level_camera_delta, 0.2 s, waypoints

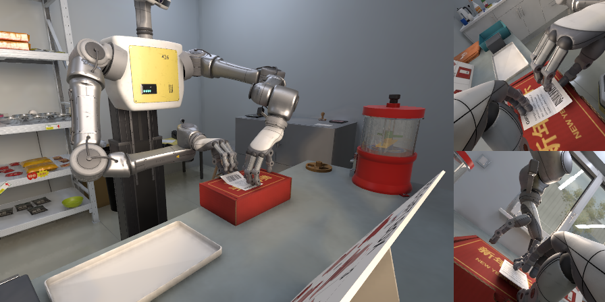R 6 262 759, 41 76 -50, 51 -65 -57, 27, tips 15 26 135, 25 70 135, 7 70 135, -12 70 131. L 101 265 735, 9 98 17, 69 -19 70, 70, tips 12 -9 134, 25 -94 135, 7 -96 135, -12 -94 131. Base. Camera 1165, 0 25 97, 100 0 0

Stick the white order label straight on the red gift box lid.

R484494477499500500506t499493501i500500500m500500500r500500500 L502508500503499499504t500500500i500500500m497492502r500500500 B500500500
